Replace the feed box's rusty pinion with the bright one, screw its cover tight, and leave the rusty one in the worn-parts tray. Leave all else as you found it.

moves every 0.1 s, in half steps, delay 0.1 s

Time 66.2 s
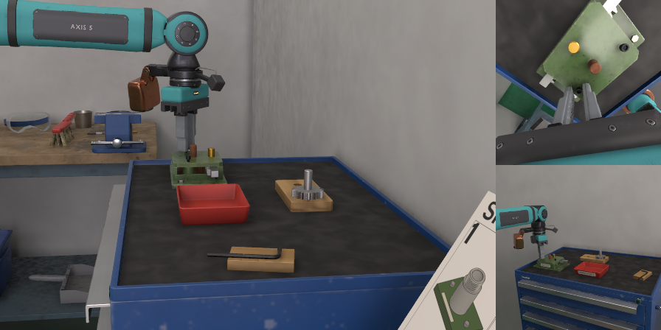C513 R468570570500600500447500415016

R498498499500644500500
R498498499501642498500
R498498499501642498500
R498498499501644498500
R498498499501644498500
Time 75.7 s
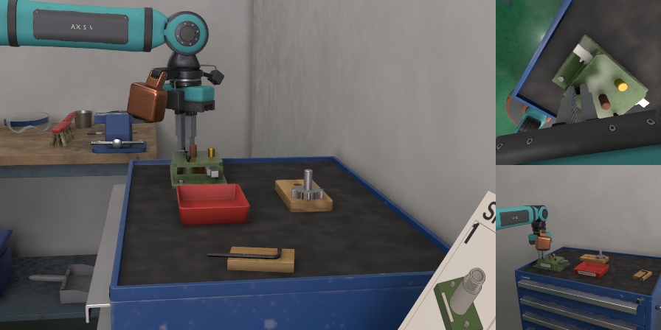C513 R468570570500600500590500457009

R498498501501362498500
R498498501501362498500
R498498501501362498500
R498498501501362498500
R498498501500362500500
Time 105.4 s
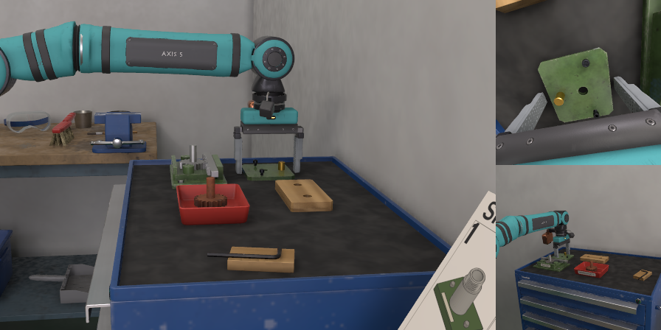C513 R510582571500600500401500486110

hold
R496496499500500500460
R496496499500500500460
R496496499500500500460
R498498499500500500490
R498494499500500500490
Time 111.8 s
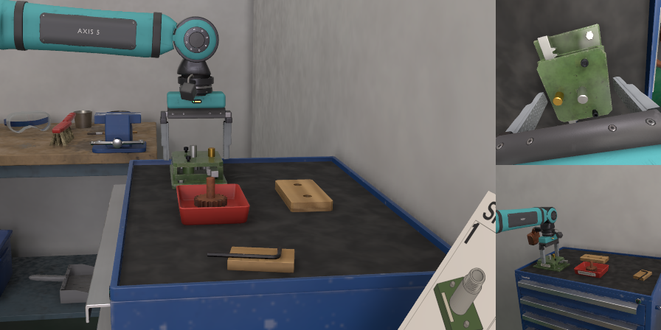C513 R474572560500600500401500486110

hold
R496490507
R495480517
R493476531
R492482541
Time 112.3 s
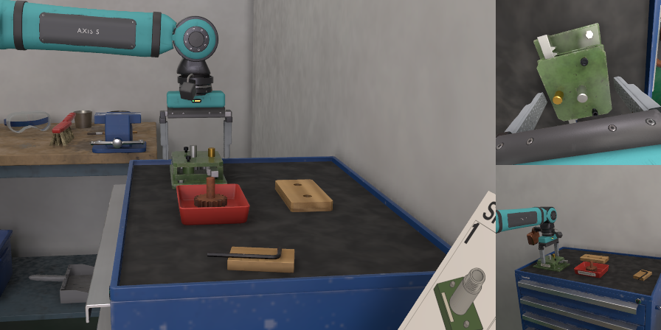C513 R474572561500600500401501486110

R491490547
R491496547500500500460
R488498536500500500460
R482498520500500500460
R477498506500500500460
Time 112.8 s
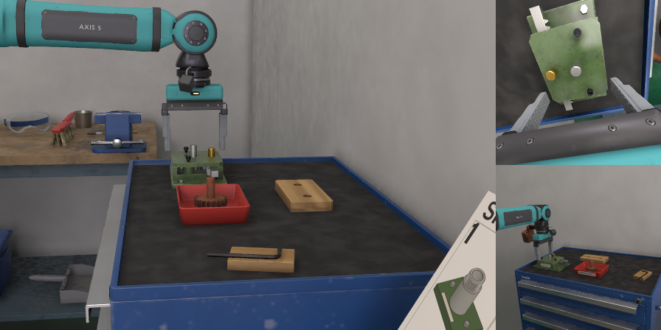C513 R472570570500600500401500486089

R475496499500500500460
R480496496500500500460
R486498498500500500478
R492498498500478500500
R494498498500444500500
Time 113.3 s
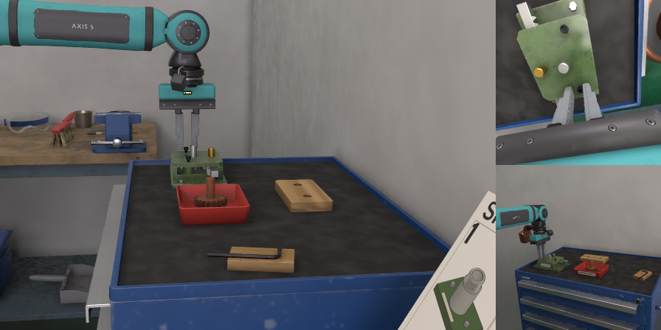C513 R468570570500600500401500486016

R496498499500412500500
R496498499500394500500
R498498499500388500500
R498498499500386500500
R498498501500386500500
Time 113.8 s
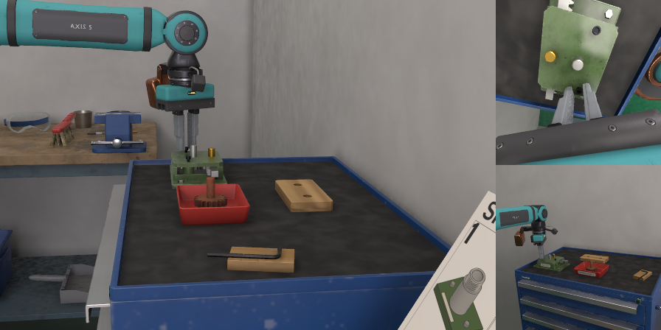C513 R468570570501600500424500435016

R498498501500388500500
R498496501498410499500
R498496499498446499500
hold
R498498499500494500500
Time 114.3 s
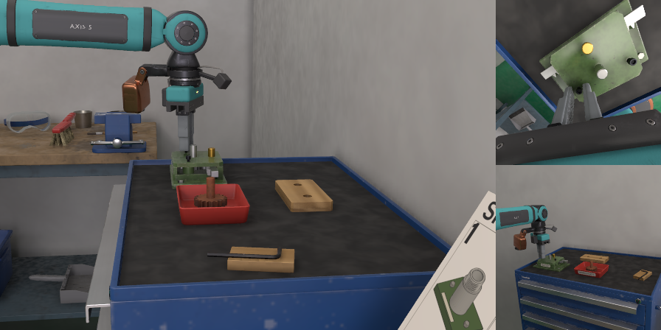C513 R468570570501600500484500401016

hold
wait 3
R498500499
hold
R498500499500500500484
hold
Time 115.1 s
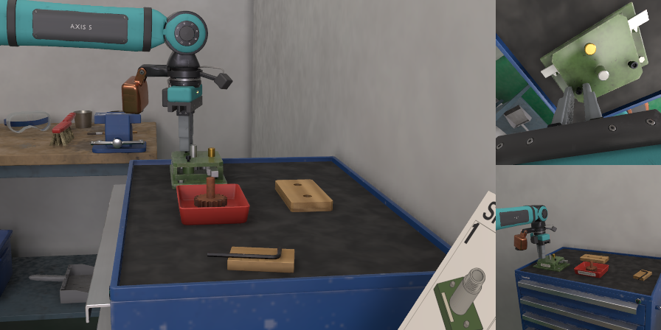C513 R468570570501600500487500401016

hold
hold
R499496502500508500500
R499498502500546500500
R499498502500588500500
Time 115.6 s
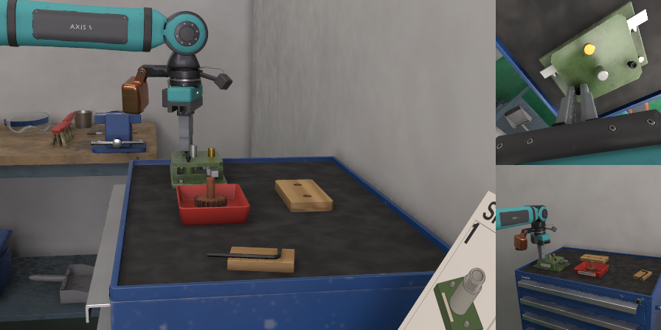C513 R468570570500600500484500401009

R499498502500622500500
R499498502502638499500
R499498502502642499500
R499498502502644499500
R499498502501642498500
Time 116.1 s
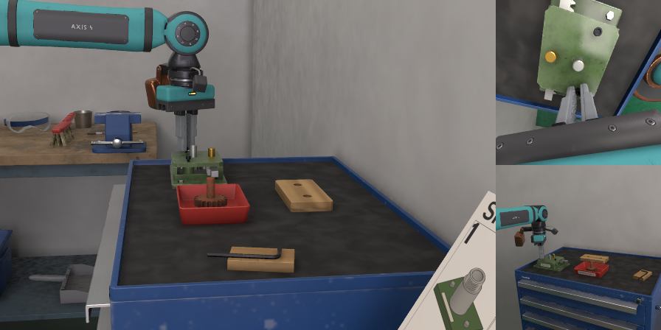C513 R468570570500600499415499448009

R499498502501642498500
R499498502501642498500
R499498502501644498500
R499498502501644498500
R499498502501644498500
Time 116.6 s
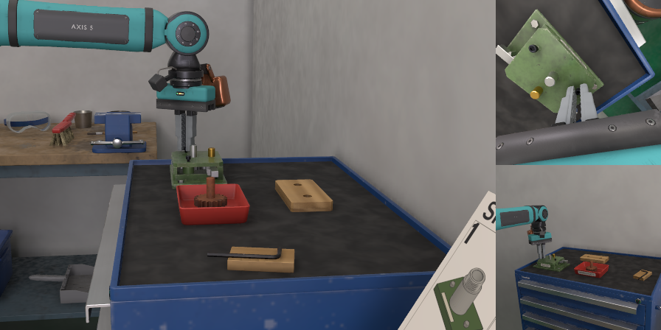C513 R468570570499600500411500545009

R499498502501642498500
R501498502501642498500
R501498502501642498500
R501498502499644498500
R501498502499644498500
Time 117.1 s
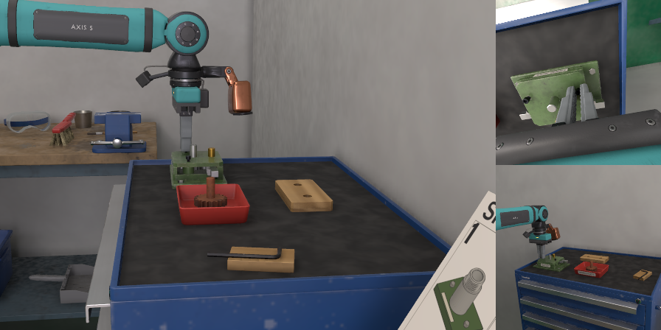C513 R468570570499600500491500600009

R501498502499644498500
R501498502501642498500
R500498500501642498500
R500498500501642498500
R500498500501642498500
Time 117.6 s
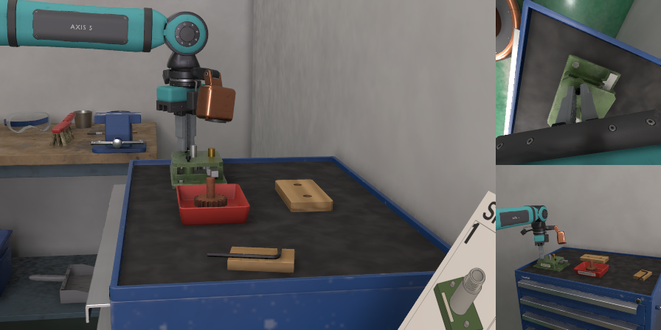C513 R468570570500600500580500560009

R500498500500644500500
R500498500500644500500
R500498500500644500500
R500498500500642500500
R500498500502642501500
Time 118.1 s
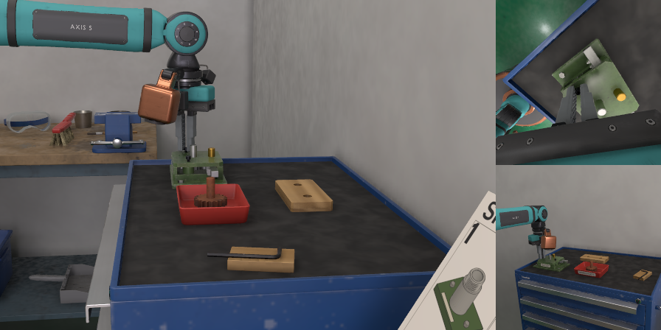C513 R468570570500600500593500463009

R499498502502636501500
R499498502500598500500
R499496502500554500500
hold
hold
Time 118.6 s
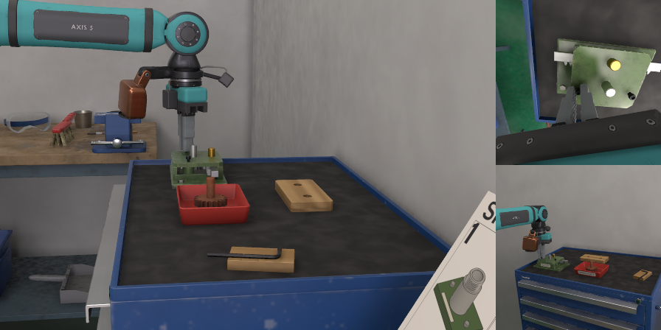C513 R468570570500600499545500411009

hold
hold
R498498499500500500500
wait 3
R498498501501456498510
R499496502502410499507
R499496502501372498500
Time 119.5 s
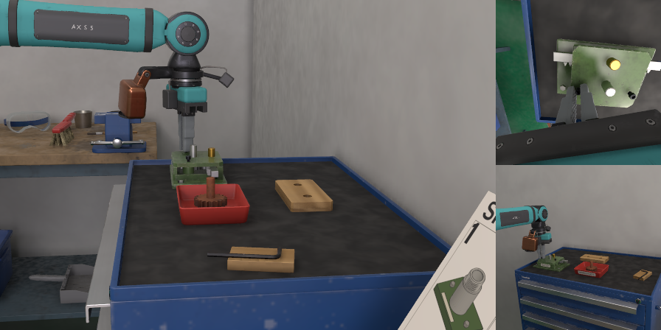C513 R468570570500600499548499412015

R498496499500360500500
R498498499500356500500
R498498499500356500500
R498498499500356500500
R498498501499356498500
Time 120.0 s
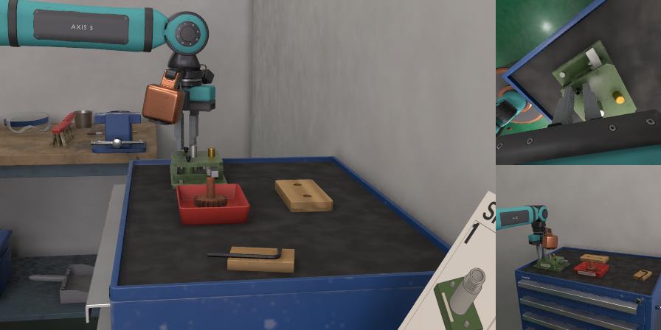C513 R468570570500600500599500489016

R498498501499356498500
R498498501501356498500
R498496499500358500500
R498496499500358500500
R498498499500358500500
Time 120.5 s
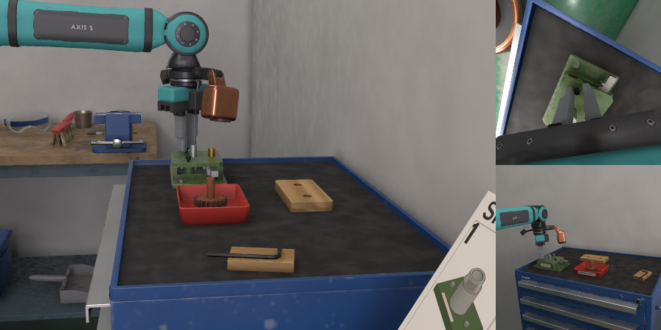C513 R468570570500600500560500580016

R496498499500356500500
R496498499501356498500
R498498499501356498500
R498498499501356498500
R498498499500356500500
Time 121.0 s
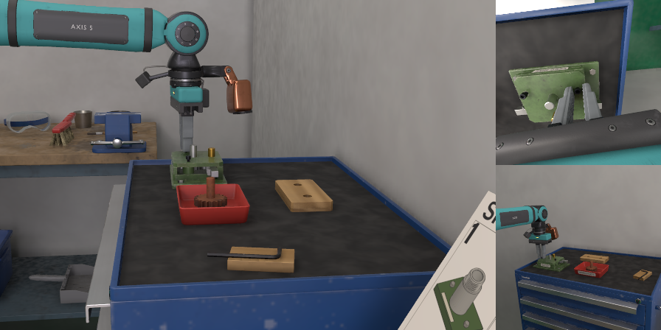C513 R468570570500600500463500593016

R498498499500356500500
R498496499500358500500
R498496499500358500500
R498496499500358500500
R498498499500356500500
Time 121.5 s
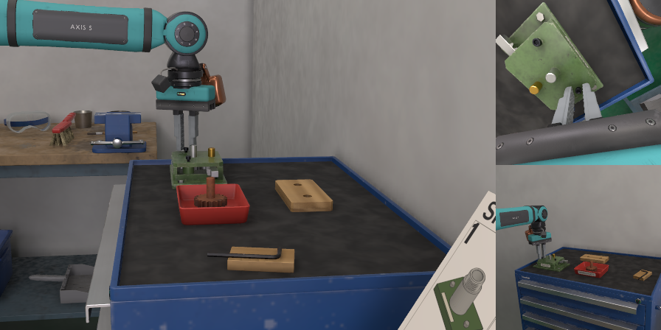C513 R468570570501600500401501516016

R498498499500356500500
R498498499498356499500
R498498499498356499500
R498498499498356499500
R498498499498364501500
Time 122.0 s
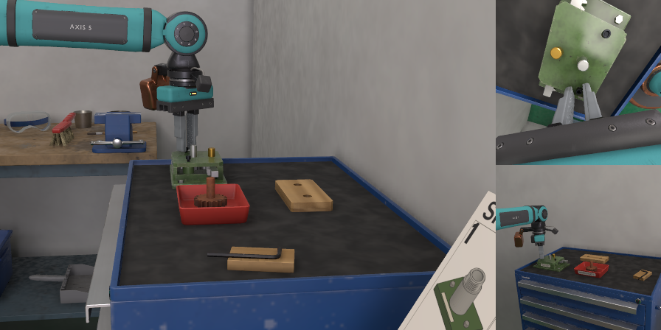C513 R468570570501600500435501424016

R498498499499402502500
R498498499499454502484
R498498499500528500500
R498498501500586500500
R498498501500624500500
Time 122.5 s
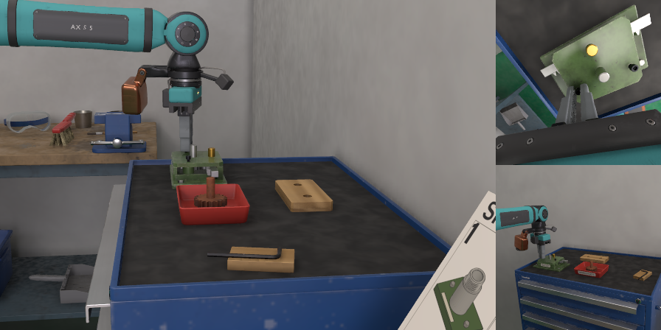C513 R468570570500600500488500401009

R498498501500640500500
R498498501501644498500
R499498502501644498500
R499498502502644499500
R499498502502644499500
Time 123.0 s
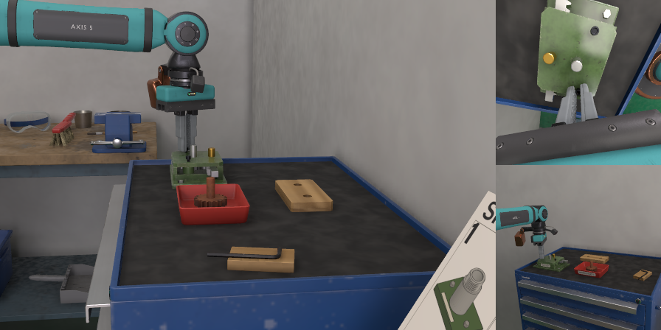C513 R468570570500600499412500452009

R499498502502644499500
R499498502501644498500
R499498502501644498500
R499498502501644498500
R499498502501644498500
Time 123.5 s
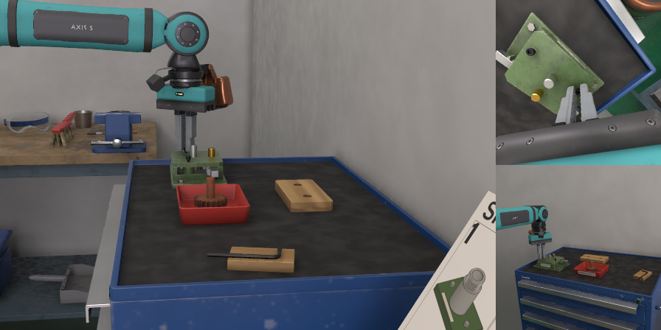C513 R468570570499600500414500551009

R499498502501644498500
R501498502501644498500
R501498502499644498500
R501498502499642498500
R501498502499642498500
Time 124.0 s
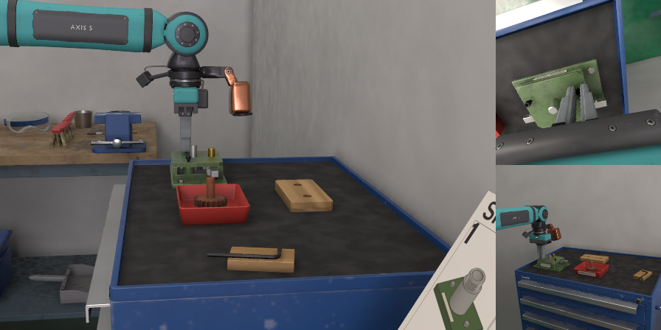C513 R468570570500600500499500600009

R499498502501642498500
R499498502501644498500
R500498500501644498500
R500498500500644500500
R500498500500644500500
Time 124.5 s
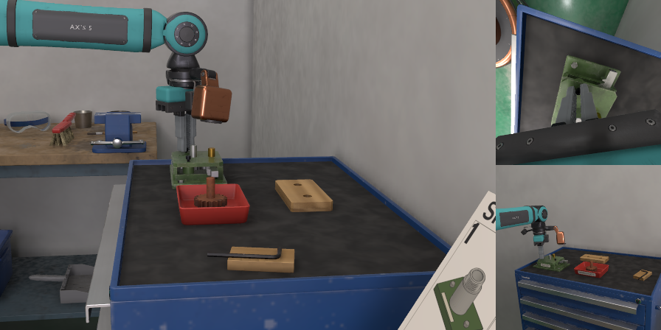C513 R468570570500600500585500553009

R500498500500644500500
R500498500500644500500
R499498502502644501500
R499498502502644499500
R499498502501636498500
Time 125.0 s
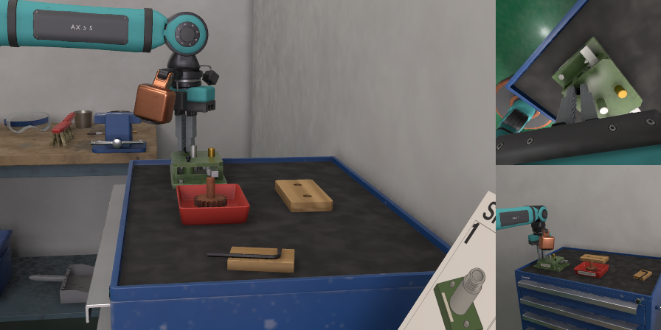C513 R468570570500600499589500454009

R499498502500598500500
R498498501502554501500
hold
hold
hold
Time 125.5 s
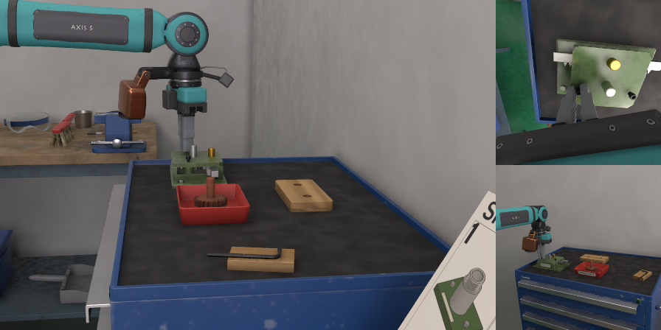C513 R468570570500600500544500410009

hold
R498498501500454500510
R498498501500408500508
R498496499500370500500
R498496499500360500500
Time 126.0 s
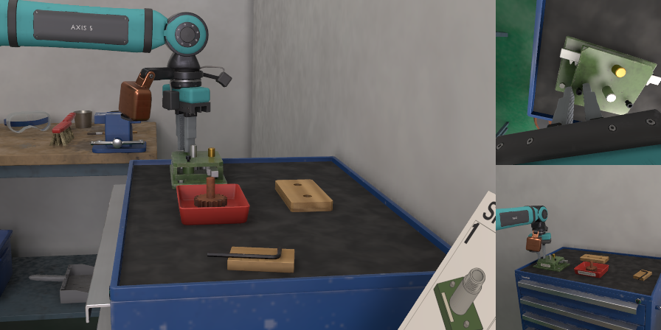C513 R468571570500600500568500427017

R498496499500356500500
R498498499501356498500
R498498499501356498500
R498498499499358498500
R498498499498356499500
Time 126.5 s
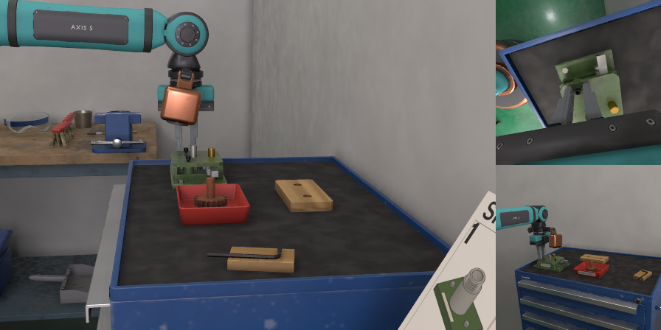C513 R468570570500600500598500520017

R498498501498356499500
R498498499500356500500
R498498499500356500500
R498498499501358498500
R498498499501358498500
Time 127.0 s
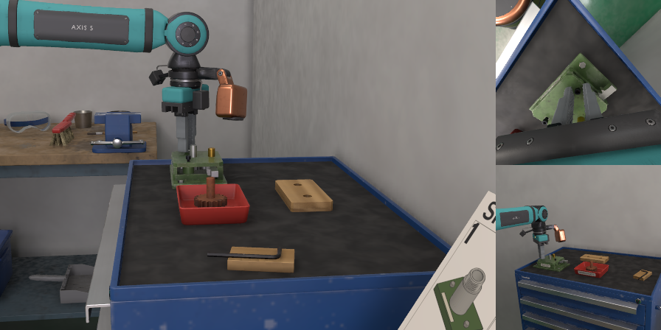C513 R468570570500600500533500594017

R498496499500356500500
R498496499500356500500
R498498499500356500500
R498498499500358500500
R498498499500358500500
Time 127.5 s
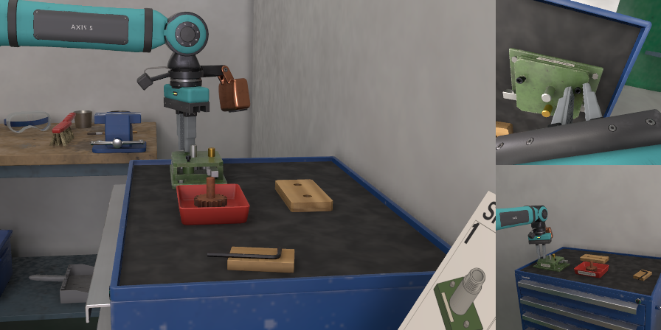C513 R468570570500600500436501577017

R498498499500356500500
R498498499500356500500
R498498499500356500500
R498496499500356500500
R498496499499356502500
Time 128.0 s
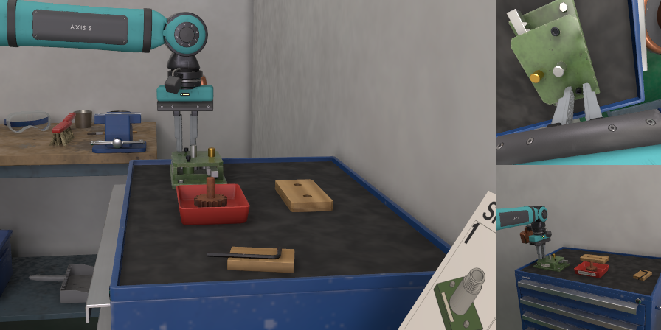C513 R468570570501600500401501485017

R498496499499356502500
R498498501499358502500
R498498501500358500500
R498498501498364499500
R498498499498402499500
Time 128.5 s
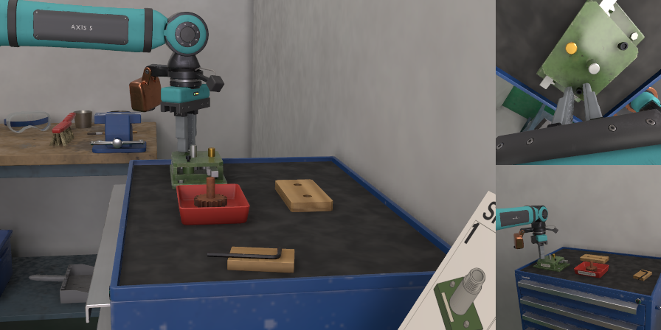C513 R468570570500600500461500408017

R498498499500454500484
R498498499500528500500
R499498502500586500500
R499498502500624500500
R499498502500640500500
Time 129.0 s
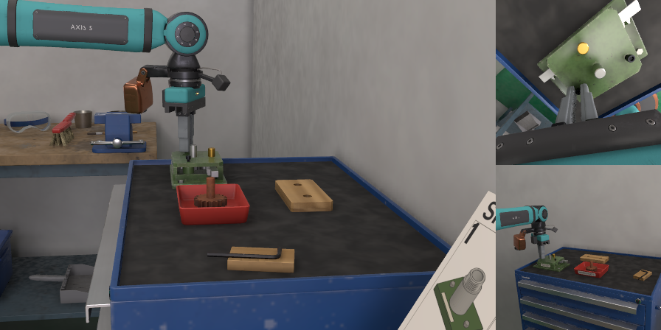C513 R468570570500600500465500406009

R499498502501644498500
R499498502501646498500
R499498502502644499500
R499498502502646499500
R499498502501644496500
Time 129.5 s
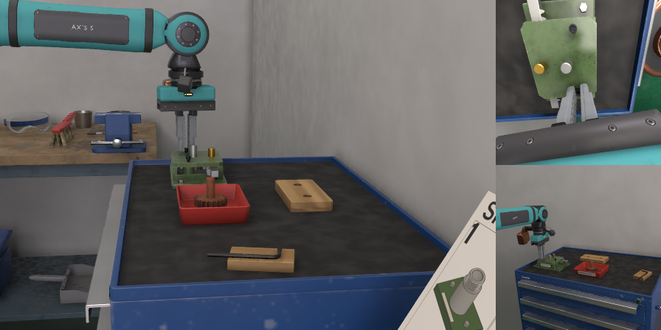C513 R468570570499600499402499480009

R499498502501646498500
R499498502501644498500
R499498502501646498500
R499498502501644498500
R499498502501646498500
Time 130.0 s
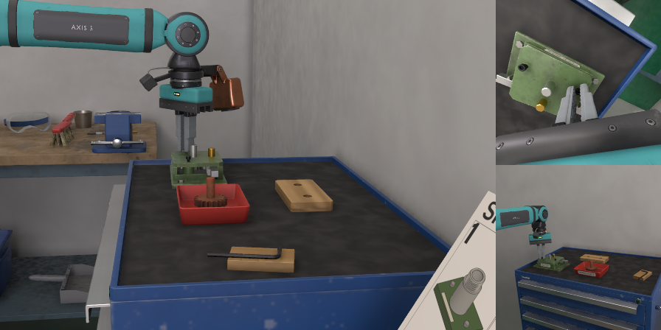C513 R468570570499600500433500574009

R499498502501644498500
R499498502499646498500
R499498502499644498500
R499498502499646498500
R499498502500646500500
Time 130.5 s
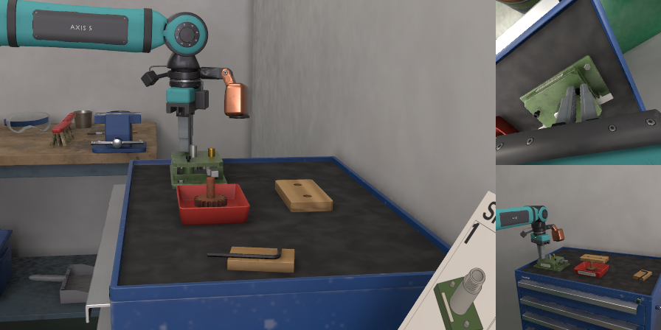C513 R468571570500600500528500596009

R499498502500646500500
R499498502500644500500
R500498500500644500500
R500498500500644500500
R500498500500646500500
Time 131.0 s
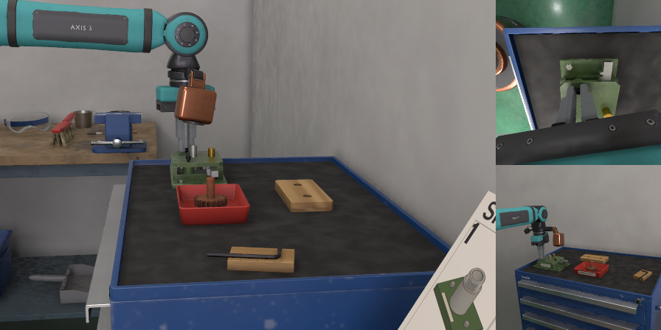C513 R468571570500600500597500525009

R500498500501646498500
R499498502501646498500
R499498502501644498500
R499498502502638501500
R499498502502600501500
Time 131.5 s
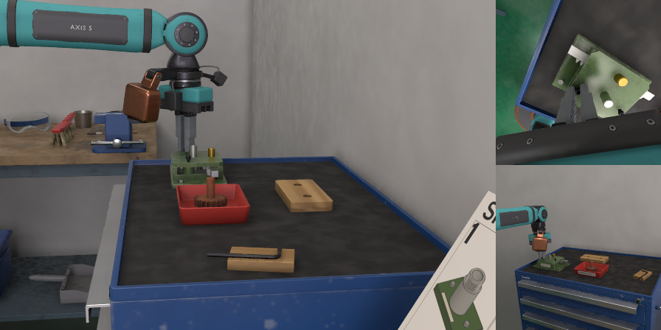C513 R468571570501600499572499430009

hold
hold
hold
hold
hold
